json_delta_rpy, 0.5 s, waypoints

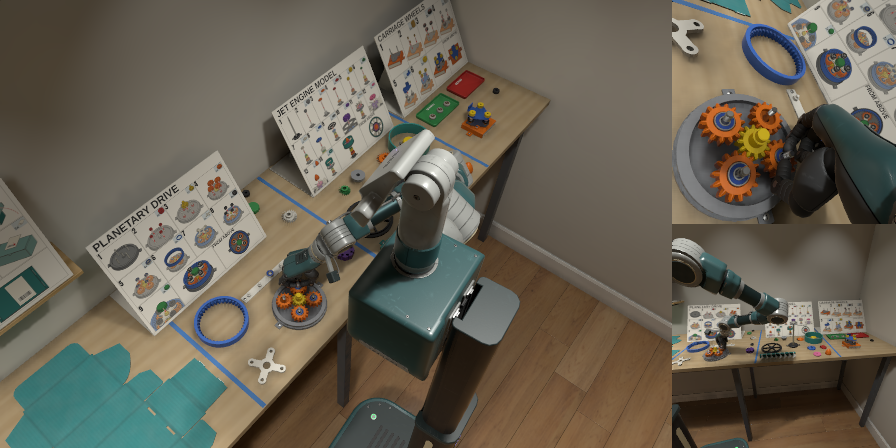R 392 -92 27, 1 2 -100, 78 63 2, 0, tips 17 36 103, 19 58 104, 6 44 74, -10 40 66, -22 39 60. Base. Camera -150 525 1351, 34 -51 -79, -83 -56 0

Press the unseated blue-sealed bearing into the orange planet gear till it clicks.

{"arm": {"position": {"x": -2.5, "y": -0.8, "z": -19.5}, "rotation": {"roll": -0.7, "pitch": 0.7, "yaw": -0.1}, "thumb": {"thumb_x": 0.6, "thumb_y": 5.3, "thumb_z": -0.6}, "index": {"index_x": -0.2, "index_y": -4.6, "index_z": 0.4}, "middle": {"middle_x": 0.1, "middle_y": 0.1, "middle_z": -4.7}, "ring": {"ring_x": 0.0, "ring_y": 0.0, "ring_z": -4.7}, "little": {"little_x": 1.3, "little_y": 0.5, "little_z": -4.7}}}
